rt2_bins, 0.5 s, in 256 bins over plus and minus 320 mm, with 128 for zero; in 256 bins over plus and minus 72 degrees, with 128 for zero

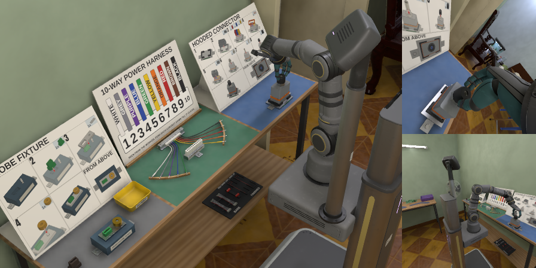R 403 -229 124, 1 0 -100, -3 -100 0, 32, tips 10 17 105, 19 61 106, 4 61 106. Base. Camera -548 1381 1372, 50 -58 -64, -77 -63 -2

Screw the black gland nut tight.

0 113 138 157 128 129 166 34 129 121 128 128 135 128 128 135 128 128 128 128
